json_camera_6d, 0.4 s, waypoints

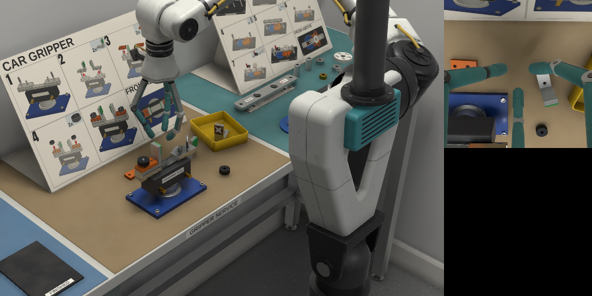R -139 -37 1700, -2 84 55, 95 -16 28, 32, tips 0 -22 200, 20 11 200, -19 11 199. Camera 976, 2 -84 -55
{"arm": {"position": [-0.139, -0.037, 1.700], "rotation": [-0.319, -0.525, 0.789, 0.947, -0.155, 0.280], "gripper": 0.032, "thumb": [0.000, -0.022, 0.200], "index": [0.020, 0.011, 0.200], "middle": [-0.019, 0.011, 0.199]}}

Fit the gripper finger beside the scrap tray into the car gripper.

{"arm": {"position": [-0.124, -0.037, 1.702], "rotation": [0.079, -0.543, 0.836, 0.997, 0.065, -0.052], "gripper": 0.032, "thumb": [0.000, -0.022, 0.200], "index": [0.019, 0.011, 0.200], "middle": [-0.019, 0.011, 0.199]}}
